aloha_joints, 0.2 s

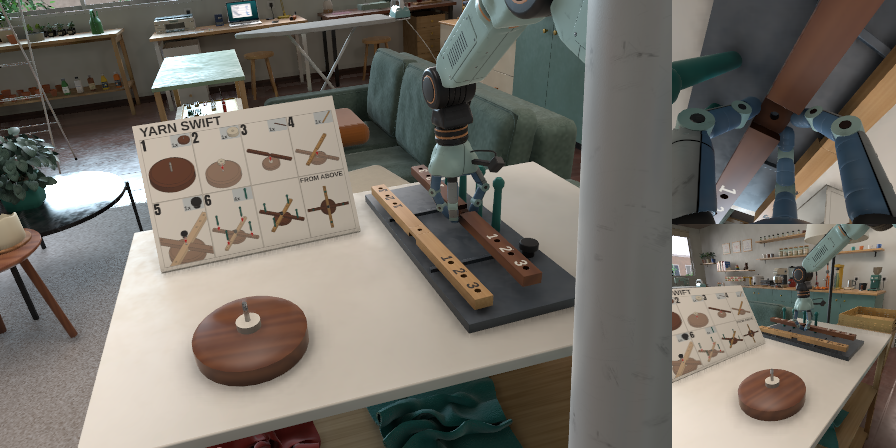R joints 1 53 68 -4 54 -89, 597 -24 64, -6 -6 -100, -3 100 -6, 26, tips 0 -33 147, 10 10 145, -12 9 144. Torso joints 268. Base. Camera -224 371 531, 87 -16 -47, -23 -97 -9
[0.013, 0.918, 1.187, -0.075, 0.949, -1.561, 0.18, 0.000, -0.033, 0.147, 0.010, 0.010, 0.145, -0.012, 0.009, 0.144, 0.268, 0.000, 0.000, 0.000]

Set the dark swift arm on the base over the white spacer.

[0.011, 0.916, 1.186, -0.075, 0.955, -1.560, 0.08, 0.000, -0.021, 0.143, 0.007, 0.001, 0.141, -0.010, 0.002, 0.142, 0.268, 0.000, 0.000, 0.000]
